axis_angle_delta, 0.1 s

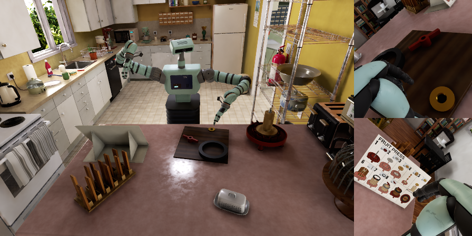R 366 -349 420, 0 0 -100, 96 -29 0, 81, tips 13 -10 103, 18 89 104, 3 90 105. L 452 277 87, -12 -22 -97, -89 45 1, 44, tips 13 -1 105, 13 -78 106, 5 -36 62. Base. Camera 1778 148 879, -86 -10 -50, -9 99 -5

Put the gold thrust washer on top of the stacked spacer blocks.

right position: 0.0 0.0 0.0
left position: 0.0 -0.2 -0.3; gripper: 4.4; index: 0.0 0.1 0.0; middle: 0.0 0.0 0.0
base: 0.0 0.0 0.0
